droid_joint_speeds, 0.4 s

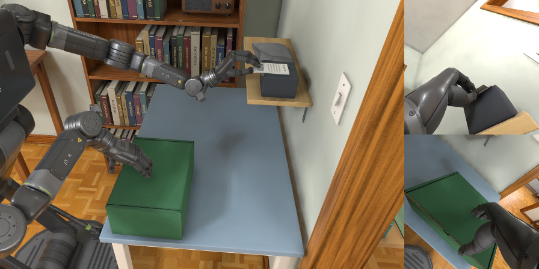R joints 47 31 -70 120 28 -85 65, 389 -37 923, -8 7 -99, 97 22 -7, 90, tips 15 -5 124, 21 99 125, 4 99 125, -13 100 122, -28 99 105. L joints 60 26 -67 46 -97 -49 159, 765 261 1136, 100 -2 -5, -5 0 -100, 0, tips 15 -43 124, 21 -54 125, 4 -54 125, -13 -53 121, -28 -52 109. Torso joints 380. Base. Camera 653 -725 1623, -5 78 -62, 100 8 1

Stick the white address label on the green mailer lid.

[0.00, 0.00, 0.00, 0.00, 0.00, 0.00, 0.00, 0.06, 0.000, 0.000, 0.000, 0.000, 0.000, 0.000, 0.000, 0.000, 0.000, 0.000, 0.000, 0.000, 0.000, 0.000, 0.000, -0.07, 0.10, 0.05, 0.23, 0.07, 0.02, -0.15, 1.00, 0.000, 0.000, 0.000, 0.000, 0.000, 0.000, 0.000, 0.000, 0.000, 0.000, 0.000, 0.000, 0.000, 0.000, 0.000, 0.000, 0.000, 0.000, 0.000]
